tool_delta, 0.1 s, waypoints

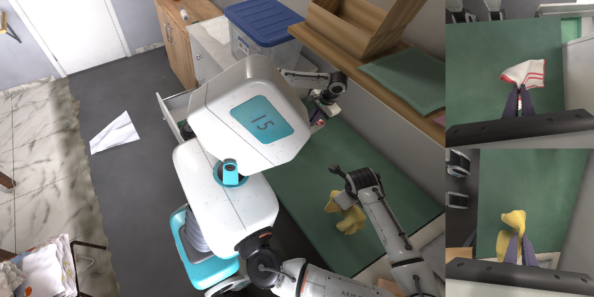R 420 826 346, 30 94 16, 83 -34 45, 10. L 362 833 730, -9 99 15, -46 -17 87, 8. Base. Camera 1452, -3 81 58, 100 4 0

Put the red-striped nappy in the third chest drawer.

R500500500501500500495 L499500497500500500499 B500500500
